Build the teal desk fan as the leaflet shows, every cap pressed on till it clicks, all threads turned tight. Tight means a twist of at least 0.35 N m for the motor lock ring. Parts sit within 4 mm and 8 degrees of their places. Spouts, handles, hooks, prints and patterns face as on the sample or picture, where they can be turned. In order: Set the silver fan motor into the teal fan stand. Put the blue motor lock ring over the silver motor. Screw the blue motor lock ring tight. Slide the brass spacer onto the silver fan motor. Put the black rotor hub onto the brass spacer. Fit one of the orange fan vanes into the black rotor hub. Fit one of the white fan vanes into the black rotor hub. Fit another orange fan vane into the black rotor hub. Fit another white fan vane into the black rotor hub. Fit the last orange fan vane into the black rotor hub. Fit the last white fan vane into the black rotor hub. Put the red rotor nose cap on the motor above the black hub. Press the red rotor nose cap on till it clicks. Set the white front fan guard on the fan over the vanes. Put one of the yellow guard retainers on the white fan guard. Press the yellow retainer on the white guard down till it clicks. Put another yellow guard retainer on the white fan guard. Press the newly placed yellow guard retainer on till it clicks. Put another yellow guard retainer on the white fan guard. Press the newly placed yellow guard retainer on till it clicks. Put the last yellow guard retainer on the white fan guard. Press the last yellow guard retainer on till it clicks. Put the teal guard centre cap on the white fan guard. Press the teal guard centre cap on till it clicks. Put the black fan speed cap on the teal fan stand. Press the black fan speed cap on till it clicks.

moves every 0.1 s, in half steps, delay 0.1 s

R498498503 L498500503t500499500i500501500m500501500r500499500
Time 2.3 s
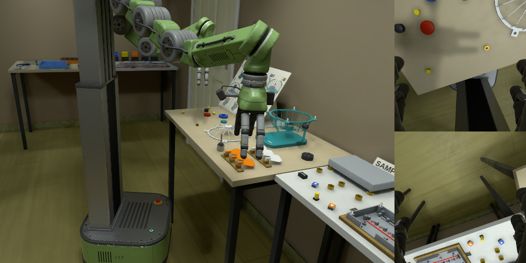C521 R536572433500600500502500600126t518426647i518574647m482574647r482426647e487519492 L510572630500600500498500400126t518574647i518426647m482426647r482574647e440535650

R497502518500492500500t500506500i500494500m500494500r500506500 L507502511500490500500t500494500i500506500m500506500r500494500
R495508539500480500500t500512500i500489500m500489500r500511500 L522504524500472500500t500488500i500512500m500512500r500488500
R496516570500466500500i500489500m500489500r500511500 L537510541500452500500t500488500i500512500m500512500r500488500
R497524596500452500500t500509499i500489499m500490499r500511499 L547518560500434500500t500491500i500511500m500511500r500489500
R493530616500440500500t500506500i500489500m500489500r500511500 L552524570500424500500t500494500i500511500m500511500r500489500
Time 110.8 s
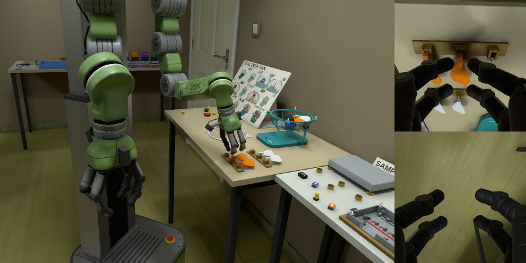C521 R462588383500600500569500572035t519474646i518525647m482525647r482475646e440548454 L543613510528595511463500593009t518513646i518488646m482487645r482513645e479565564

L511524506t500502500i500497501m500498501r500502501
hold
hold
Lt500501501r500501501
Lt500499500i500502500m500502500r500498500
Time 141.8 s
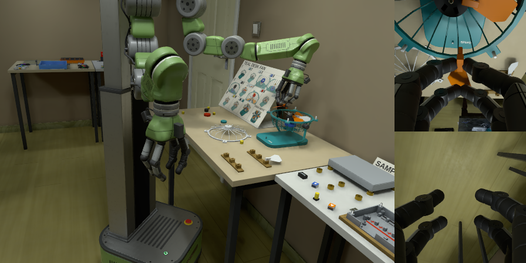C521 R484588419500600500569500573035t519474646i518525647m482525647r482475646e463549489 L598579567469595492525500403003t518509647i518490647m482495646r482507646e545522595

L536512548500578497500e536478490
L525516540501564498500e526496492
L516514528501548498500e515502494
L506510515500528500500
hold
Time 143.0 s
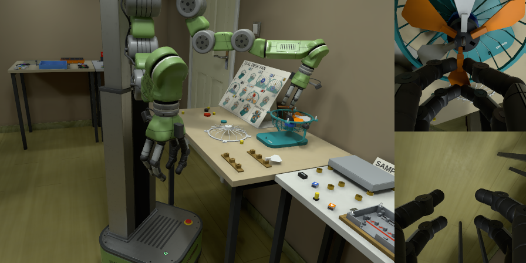C521 R484588419500600500569500573035t519474646i518525647m482525647r482475646e463549489 L606583577470595510467500406003t518509647i518490647m482495646r482507646e550519593

hold
L490506500502498504500
L484514501505498509500
L483526502504500508500
L487530500502500504500
L492524501
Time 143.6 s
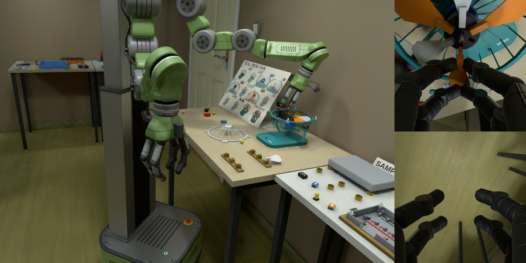C521 R484588419500600500569500573035t519474646i518525647m482525647r482475646e463549489 L603587577465593512467500405003t518509647i518490647m482495646r482507646e551520592

L494514501
L499506502
L499506502
L500510503
L498514503
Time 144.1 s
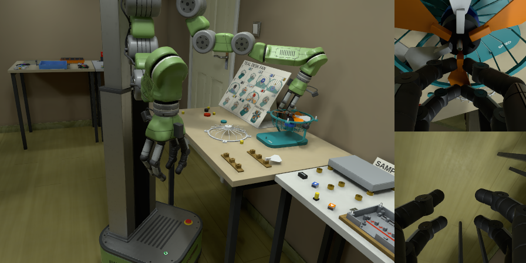C521 R484588419500600500569500573035t519474646i518525647m482525647r482475646e463549489 L602591577465593512468501405003t518509647i518490647m482495646r482507646e551522592

L498510503e503512500
Le503508500
hold
L499502502
hold
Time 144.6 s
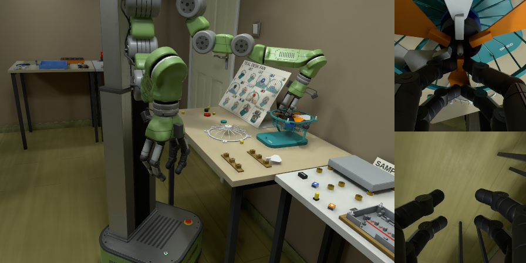C521 R484588419500600500569500573035t519474646i518525647m482525647r482475646e463550489 L602592577465593512468501405003t518509647i518490646m482495646r482507646e551524592

hold
hold
hold
Lt500495498i500507498m500506498r500494498
L499504502t500501500i500501500m500501500r500499500
Li500499500m500499500r500501500
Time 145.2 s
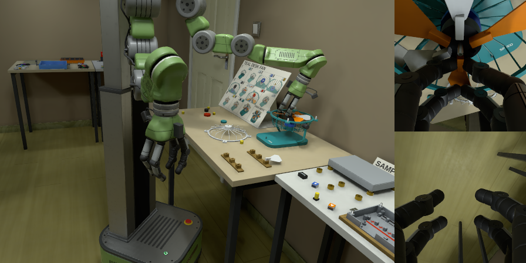C521 R484588419501600500569500573035t519474646i518525647m482525647r482475646e463550489 L603592577466593512468501405003t518509647i518490647m482495646r482507646e551524592

R500498503 Lt500501500i500498500m500499500r500502500
L496502502t500501499i500497500m500498499r500502499
L498498503t500502500i500496501m500497500r500503500
L498488503t500505500i500493501m500493500r500505500
L498476503t500504500i500493501m500493501
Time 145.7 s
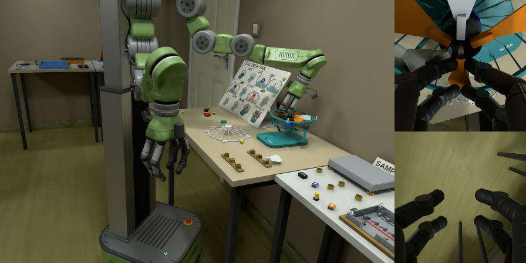C521 R484588419500600500569500573035t519474646i518525647m482525647r482475646e463550489 L603592577465593513468501405009t518512647i518488646m482492646r482510646e551523592

L496468502i500497500
L497466500t500500499i500501500r500502501
L499478502t500499500
Lm500499500
hold
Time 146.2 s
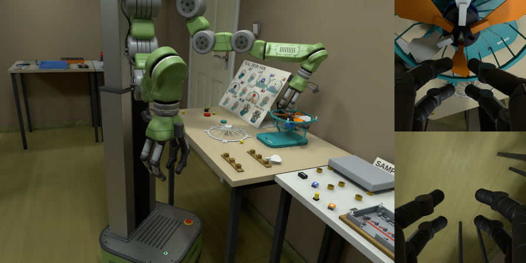C521 R484588419501600500569500573035t519474646i518525647m482525647r482475646e463550489 L603586577465593512468501405014t518515647i518485647m482486647r482515647e551520592

hold
L494490495500486500500t500502500i500499500m500498500r500502500
L488482486500468500500
L475482473498446499500
L465488463498430499500
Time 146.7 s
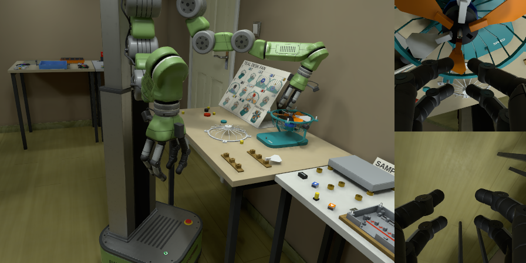C521 R484588419500600500569500573035t519474646i518525647m482525647r482475646e463550489 L601584575464593507482501402016t518516647i518484647m482484647r482516647e549521593

L459494458500420500500e459532514
L457498457500418500500e452530513
L457502454500418500500e445536513
L460506454500418500500
L462508451500416500500
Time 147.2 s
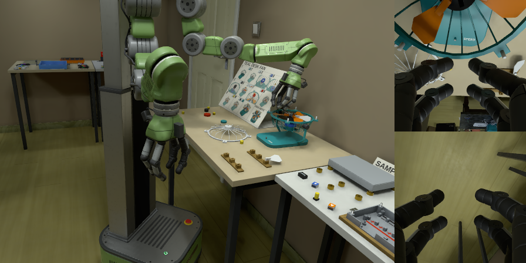C521 R484588419500600500569500573035t519474646i518525647m482525647r482475646e463550489 L591583562470594482551500414017t518517647i518484647m482484647r482517647e535531597

L462510451500416500500
L464512452500416500500
L465514450500418500500
L468516450500418500500
L469516448500416500500
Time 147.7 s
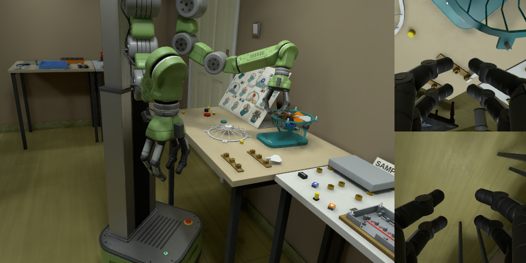C521 R484588419500600500569500573035t519474646i518525647m482525647r482475646e463550489 L583587548490594467596500471017t518517647i518484647m482484647r482517647e519549598

L469518448500416500500
L472520448500416500500
L475520448500416500500
L475522448499416502500
L478524447499416502500
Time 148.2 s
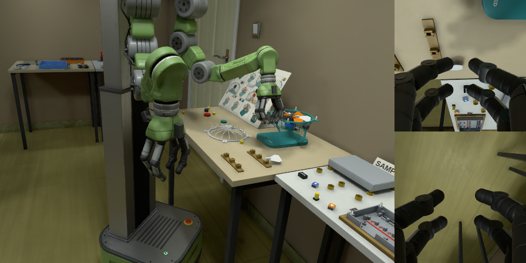C521 R484588419500600500569500573035t519474646i518525647m482525647r482475646e463550489 L576592534515594471590499544017t518517647i518484647m482484647r482517647e509557597

L479526448500416500500
L482526448500416500500
L482528448499416502500
L485530448499418502500
L486532449499418502500
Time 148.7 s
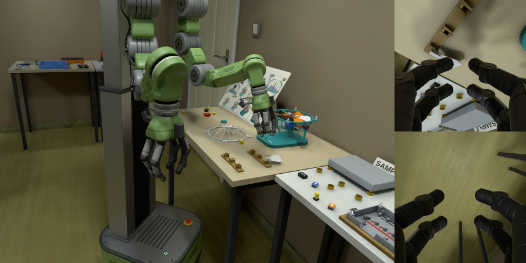C521 R484588419500600500569500573035t519474646i518525647m482525647r482475646e463550489 L572599520530595489536500593017t518517647i518484647m482484647r482517647e509558586

L489532449499418502500
L491530453499420502500
L492526461499432502500
L495520474499450502500
L497510488497472500500
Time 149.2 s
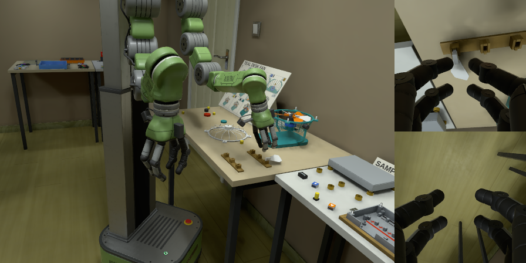C521 R484588419500600500569500573035t519474646i518525647m482525647r482475646e463550489 L570608508530595510470499596017t518517647i518484647m482484647r482517647e515551569

hold
hold
L499498504500500500500
hold
hold
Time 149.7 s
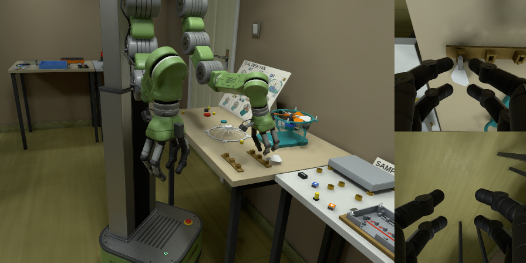C521 R484588419500600500569500573035t519474646i518525647m482525647r482475646e463550489 L570608508529595512463500593017t518517647i518484647m482484647r482517647e515551568

L517514508t500499499i500501499m500501499r500498499
L533528516t500495499i500507498m500506498r500493498
L535536517t500498500i500501500m500501500r500498500
L523534513t500497499i500504499m500504499r500496499
L509522507t500501501i500498501m500498501r500502501
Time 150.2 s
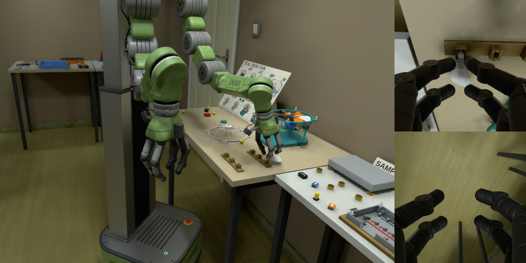C521 R484588419500600500569500573035t519474646i518525647m482525647r482475646e463550489 L576614509529595512463499593010t518514646i518487646m482487646r482513646e518551568

L500508503i500498501
Lt500502501
L499498502
Lt500496500i500503500m500502500r500497500
L502500504497500500500t500494500i500505500m500504500r500495500
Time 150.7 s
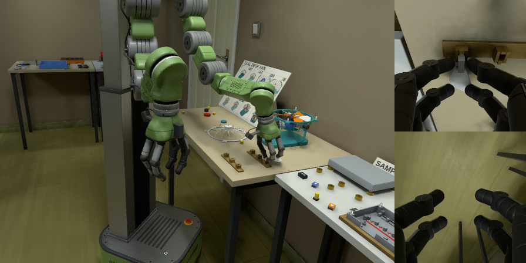C521 R484588419501600500569499573035t519474646i518525647m482525647r482475646e463550489 L576617510529595512463499593013t518515647i518486647m482485646r482514647e518551568

Li500505500r500495500
Lt500494500i500505500m500504501r500495500
L500500503t500499500i500501500m500504501r500495500
L500500503t500500499m500505500r500495500
Lt500497499i500503499r500498500
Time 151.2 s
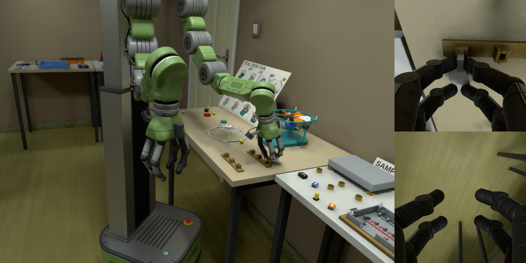C521 R484588419501600500569500573035t519474646i518525647m482525647r482475646e463550489 L577617510528595511463500593005t518510648i518489648m482491647r482507647e518552569

L500494503t500493497i500508497m500505497r500495497
L500486503500502500500t500489496i500513495m500510495r500491495
L498470503500506500500t500488495i500516493m500513493r500488493
L497456508500514500500m500512494
L500442523500536500500i500516493
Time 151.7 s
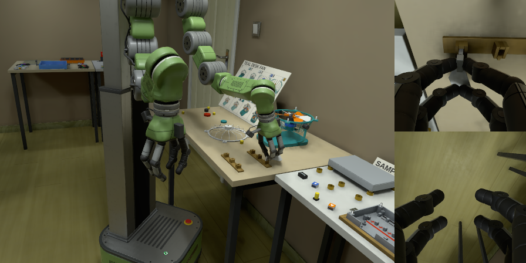C521 R484588419500600500569500573035t519474646i518525647m482525647r482475646e463550489 L577613510529595510466500594003t518508647i518490647m482494646r482505646e518552570

L504436541500560500500r500489495
L510434559500574500500
L519438567500580500500
L523444571500582500500
L528450572501582498500
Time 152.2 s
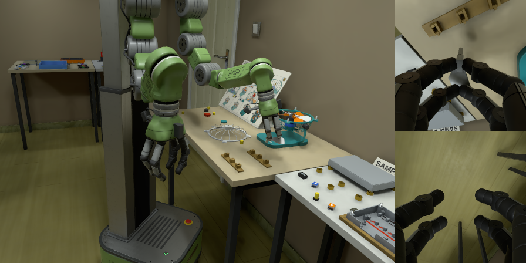C521 R484588419501600500569499573035t519474646i518525647m482525647r482475646e463550489 L579597522530595492523501597003t518508647i518490647m482494646r482505646e513556587

L530456572501582498500
L530460572503582500500
L532464573502582501500
L535466573500582500500
L536470571501582498500
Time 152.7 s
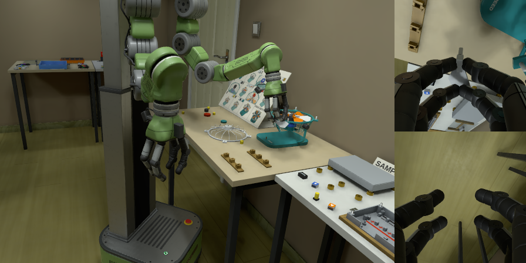C521 R484588419501600500569499573035t519474646i518525647m482525647r482475646e463550489 L587586540517595474582501557003t518508647i518490647m482494646r482505646e517553596

L537474569501582498500
L537478569501584498500
L539482568500584500500
L540486566500582500500
L540490566501582498500
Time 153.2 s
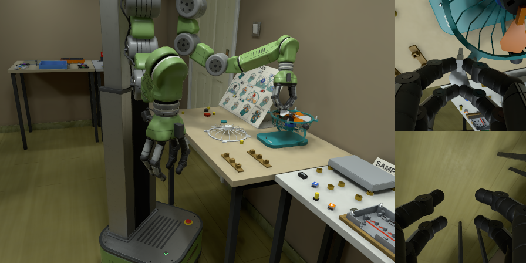C521 R484588419501600500569500573035t519474646i518525647m482525647r482475646e463550489 L597580559493595470598501480003t518508647i518490647m482494646r482505646e531542599

L539496563501582498500
L536504558501578498500
L527514544500566500500
L514520528501550498500
L505514514501528498500
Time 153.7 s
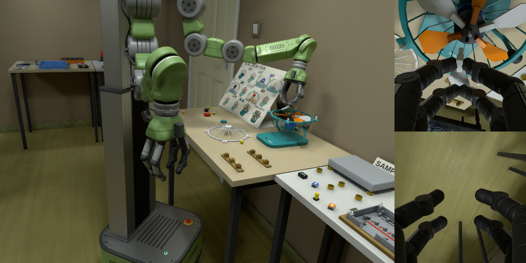C521 R484588419500600500569500573035t519474646i518525647m482525647r482475646e463550489 L605582571477595478571501429003t518508647i518490647m482494646r482505646e544529600

hold
hold
hold
L497506490499502507500
L497514478502502514500
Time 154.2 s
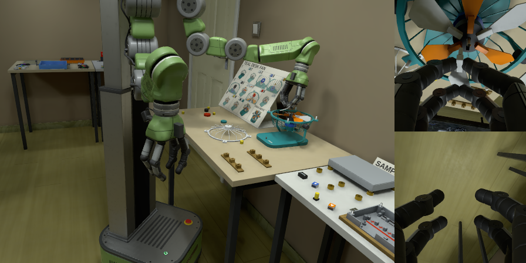C521 R484588419501600500569500573035t519474646i518525647m482525647r482475646e463550489 L605583572476595481565501424003t518508647i518490647m482494646r482505646e546528599

L497526478502502514500
L497532485
L495528494
L496514499500500500500
L496506502
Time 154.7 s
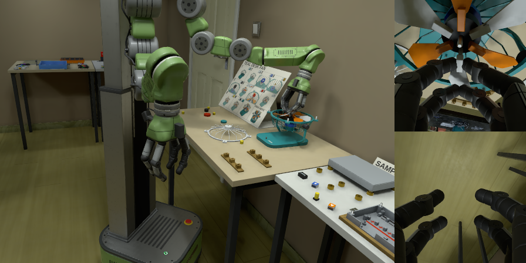C521 R485588419500600500569500573035t519474646i518525647m482525647r482475646e463550489 L605590567468593482563507423003t518508647i518490647m482494646r482505646e549529597

L500504503
L500510503
L499514502
L497512500
hold
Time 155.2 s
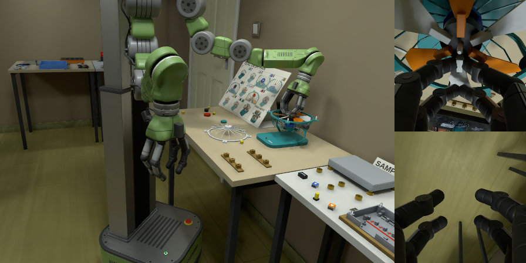C521 R484588419500600500569500573035t519474646i518525647m482525647r482475646e463550489 L605592567468593482563507423003t518508647i518490647m482494646r482505646e550530597

hold
hold
L500502500500490500500
L502502497500478500500
L504502498497474500500
